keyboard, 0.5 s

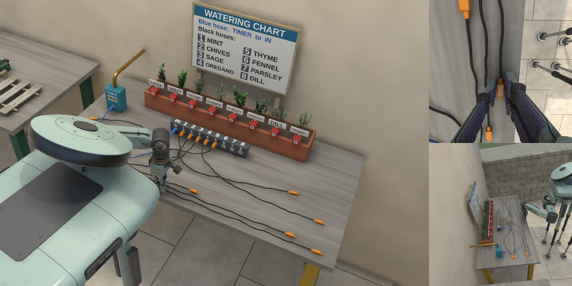R -128 1293 1146, 0 100 0, -42 0 -91, 13. Base. Camera 1320, 4 67 74, 100 -6 0

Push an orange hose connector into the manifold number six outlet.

> d2 r20 w1 e4 x13
